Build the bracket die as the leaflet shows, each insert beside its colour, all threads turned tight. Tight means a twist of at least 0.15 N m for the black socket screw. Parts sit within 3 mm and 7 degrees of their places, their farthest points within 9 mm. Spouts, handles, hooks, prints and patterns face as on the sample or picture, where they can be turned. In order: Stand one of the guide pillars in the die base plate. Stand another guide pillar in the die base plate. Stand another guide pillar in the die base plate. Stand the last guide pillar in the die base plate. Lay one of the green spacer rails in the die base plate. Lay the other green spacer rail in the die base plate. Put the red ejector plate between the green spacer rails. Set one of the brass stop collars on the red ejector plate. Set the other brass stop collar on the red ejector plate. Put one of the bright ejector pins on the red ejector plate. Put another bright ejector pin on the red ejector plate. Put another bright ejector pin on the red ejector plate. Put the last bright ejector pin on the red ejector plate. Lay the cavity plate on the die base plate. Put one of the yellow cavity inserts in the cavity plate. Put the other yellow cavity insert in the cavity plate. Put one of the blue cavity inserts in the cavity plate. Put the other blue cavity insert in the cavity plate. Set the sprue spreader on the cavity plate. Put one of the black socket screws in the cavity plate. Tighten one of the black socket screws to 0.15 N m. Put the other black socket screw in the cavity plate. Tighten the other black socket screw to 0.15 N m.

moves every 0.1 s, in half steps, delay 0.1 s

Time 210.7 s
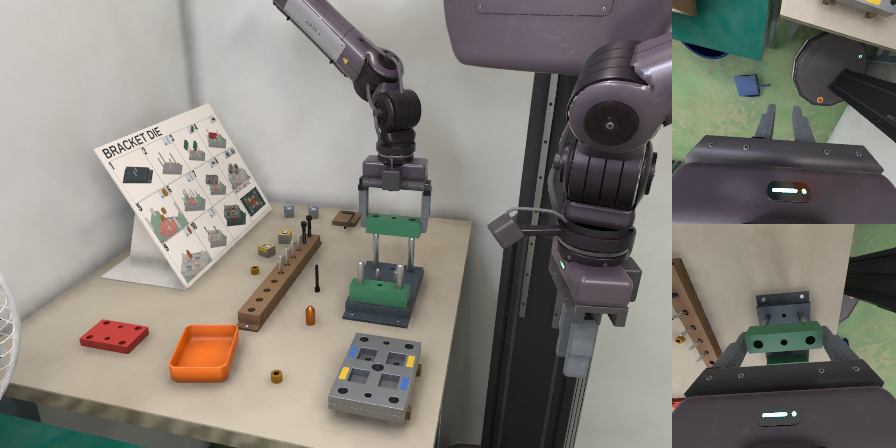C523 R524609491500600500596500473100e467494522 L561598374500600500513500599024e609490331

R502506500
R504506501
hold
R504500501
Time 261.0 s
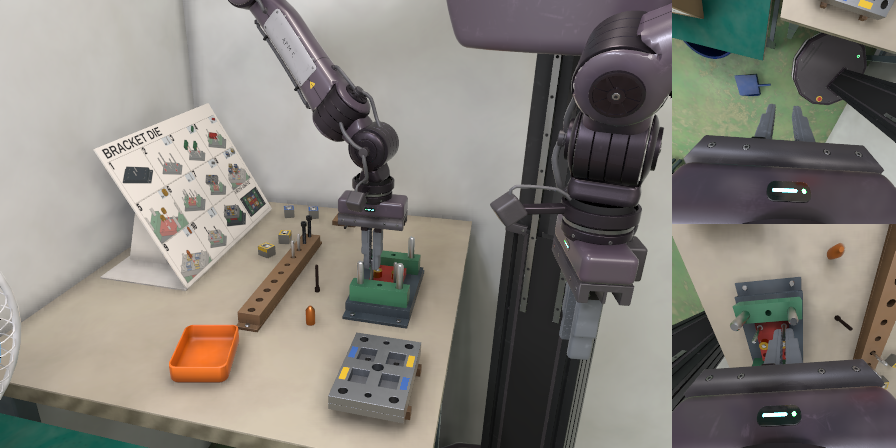C523 R513618471499600500404499528007e465502514 L561592374500600500513500599024e609484331

R502496500
R502494502
R502482502
R499466504500500500504
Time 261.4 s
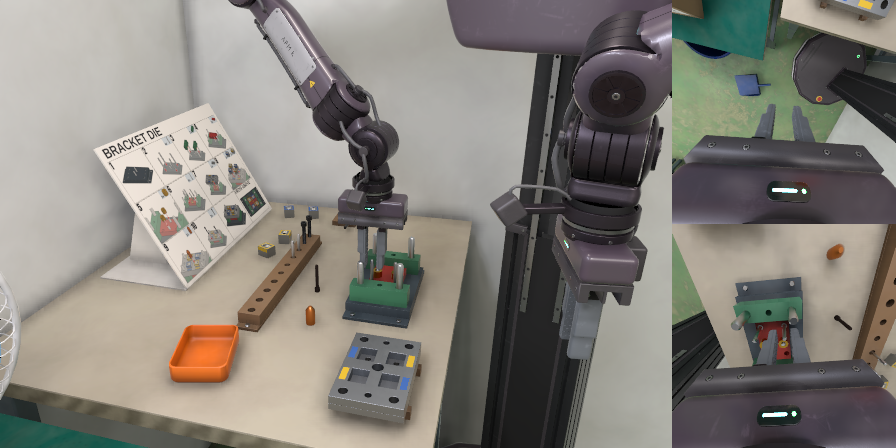C523 R513618471499600500404499528019e465501514 L561592374500600500513500599024e609484331

R488450513
R475444525
R456464541
R438490557
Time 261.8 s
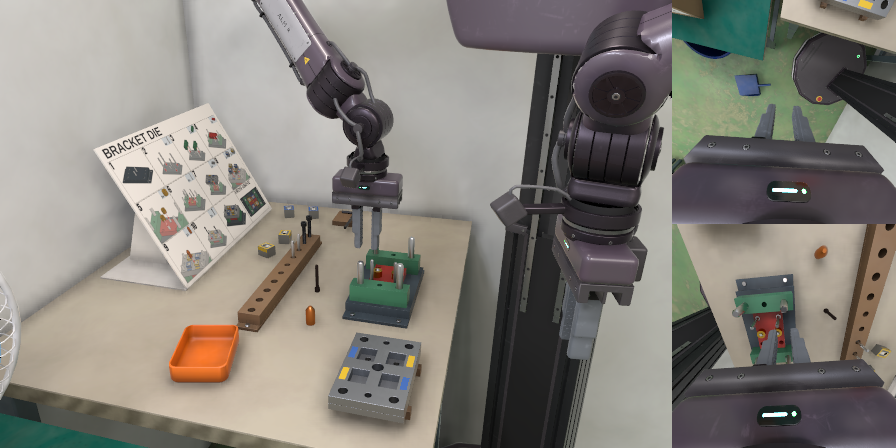C523 R509608473499600501404499528023e464491518 L561592374500600500513500599024e609484331

R427502565
R425506567
R425508567498498500500
R425508567
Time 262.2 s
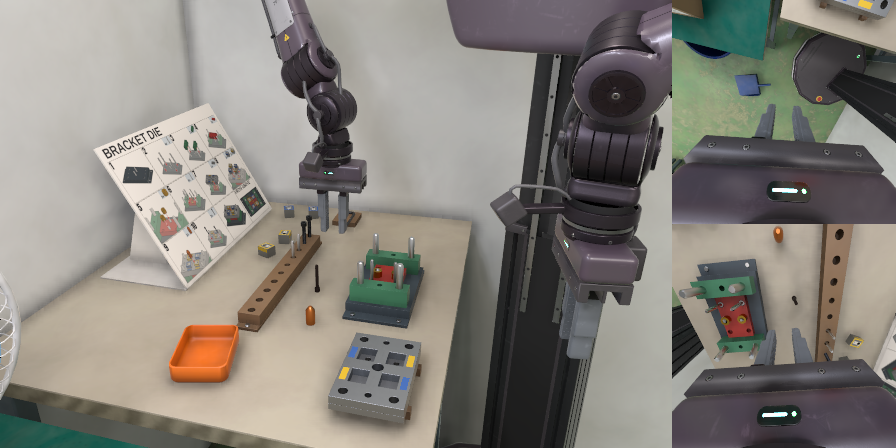C523 R494607487500600500404499527023e466475522 L561592374500600500513500599024e609484331

R429512563500500500500
R440518555
R461524535
R484526516
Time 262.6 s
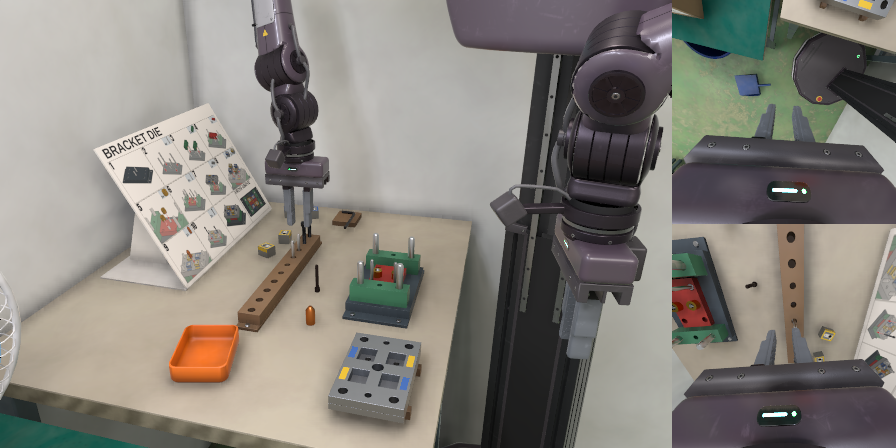C523 R478610500500600500404500527023e467469523 L561592374500600500513500599024e609484331

R498516504
R502504502
hold
hold
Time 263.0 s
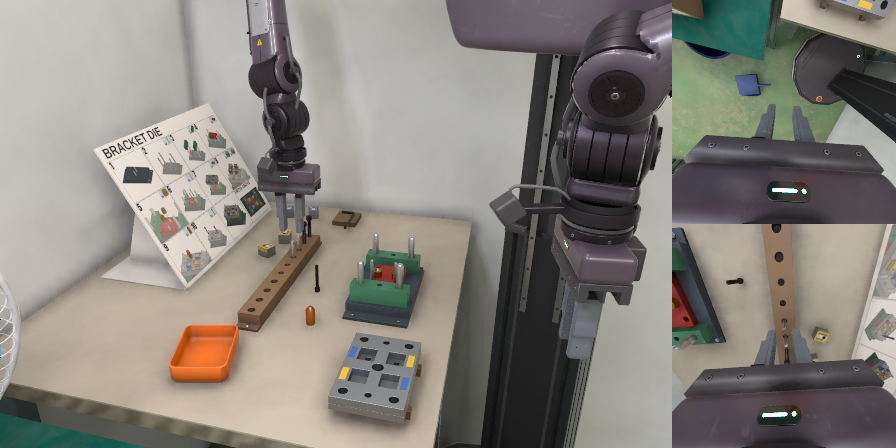C523 R475614502500600500404500527023e467472523 L561592374500600500513500599024e609484331

R502506500
R502518502
R503528504
R504532502
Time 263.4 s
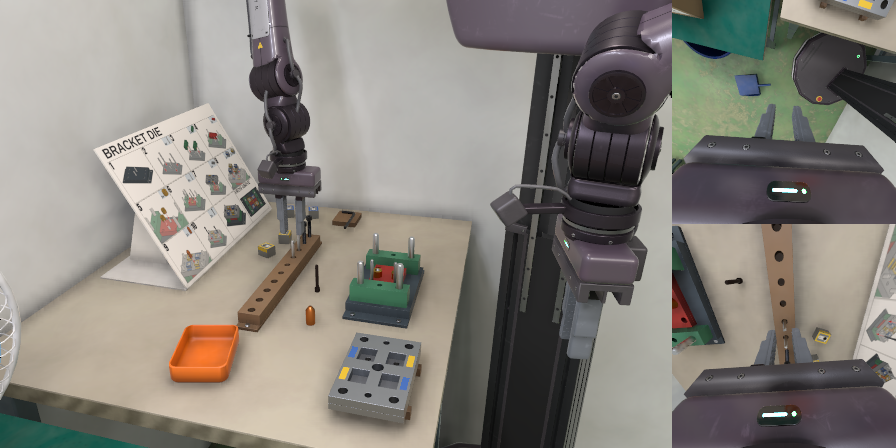C523 R475616502500600500404500527023e466474522 L561592374500600500513500599024e609484331

R502528500
R502522500500500500478
R502512500
R502506500
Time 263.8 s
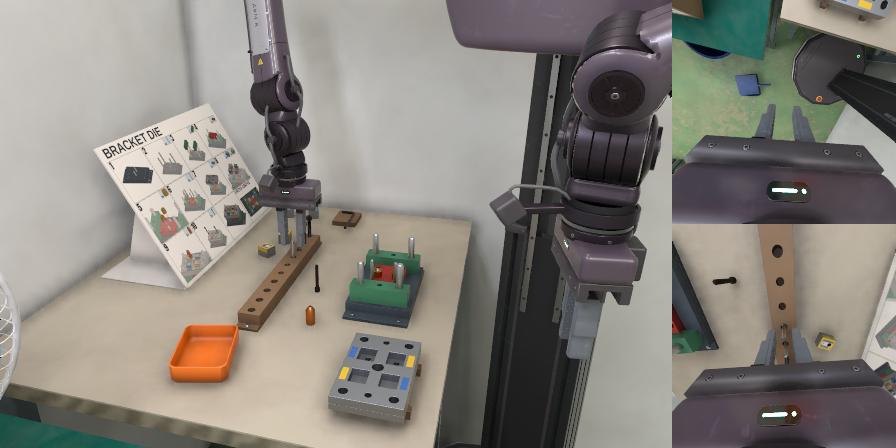C523 R475622503500600500404500527023e465480522 L561592374500600500513500599024e609484331

hold
hold
hold
R504482501
